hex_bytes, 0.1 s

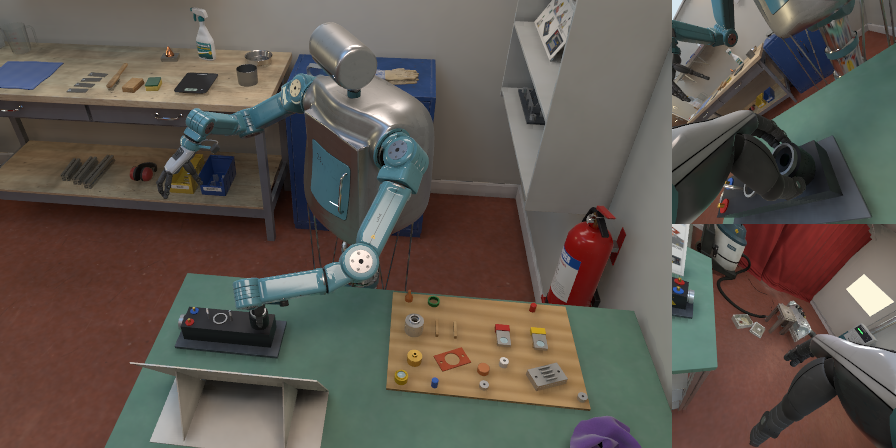R -503 1034 1439, 0 100 0, -83 0 -56, 96, tips 15 -12 123, 21 106 124, 4 106 125. L -230 1174 1033, 0 100 0, 19 0 -98, 47, tips 15 -15 124, 25 -77 125, 7 -78 126. Base. Camera 1283, -1 64 77, 100 1 0

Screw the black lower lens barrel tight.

8008008008008008000008008008008008008008008008008057F980180580B6687DC8008187FC8017F48028017E67FC800800800
